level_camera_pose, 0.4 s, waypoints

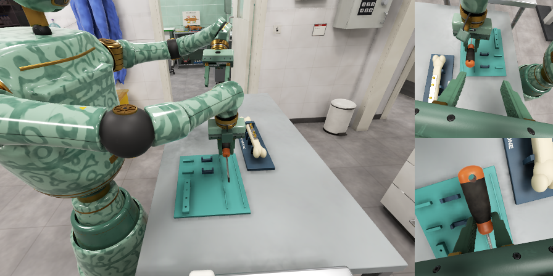R 50 414 556, 2 99 15, 100 -2 -1, 27. L 25 238 729, -11 75 -65, -99 0 17, 60. Base. Camera 1345, -2 54 84, 100 3 0
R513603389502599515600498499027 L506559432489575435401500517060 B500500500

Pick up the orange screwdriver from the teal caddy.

R506587406508584553599498489000
